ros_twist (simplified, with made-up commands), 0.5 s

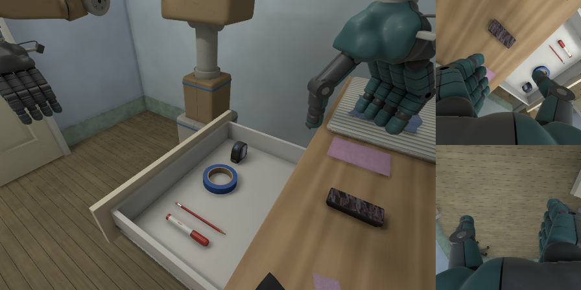R 663 -241 207, 0 0 -100, 0 100 0, 156, tips 0 -96 181, 43 93 184, 14 93 184, -14 93 184, -43 93 184. L 421 627 328, 1 3 -100, 65 -76 -2, 105, tips 0 69 181, 43 -61 184, 14 -61 184, -14 -61 184, -43 -61 184. Camera 866 607 522, -68 -42 -60, -54 84 2

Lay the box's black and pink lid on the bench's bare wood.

right_twist: {linear: {x: 0.000, y: 0.000, z: 0.000}, angular: {x: 0.00, y: 0.00, z: 0.00}}
right_gripper: {position: 0.156}
right_thumb: {thumb_x: 0.000, thumb_y: 0.000, thumb_z: 0.000}
right_index: {index_x: 0.000, index_y: 0.000, index_z: 0.000}
right_middle: {middle_x: 0.000, middle_y: 0.000, middle_z: 0.000}
right_ring: {ring_x: 0.000, ring_y: 0.000, ring_z: 0.000}
right_little: {little_x: 0.000, little_y: 0.000, little_z: 0.000}
left_twist: {linear: {x: 0.043, y: 0.053, z: -0.068}, angular: {x: -0.01, y: 0.00, z: 0.88}}
left_gripper: {position: 0.090}
left_thumb: {thumb_x: 0.000, thumb_y: -0.006, thumb_z: 0.000}
left_index: {index_x: 0.000, index_y: 0.004, index_z: 0.000}
left_middle: {middle_x: 0.000, middle_y: 0.004, middle_z: 0.000}
left_ring: {ring_x: 0.000, ring_y: 0.004, ring_z: 0.000}
left_little: {little_x: 0.000, little_y: 0.004, little_z: 0.000}
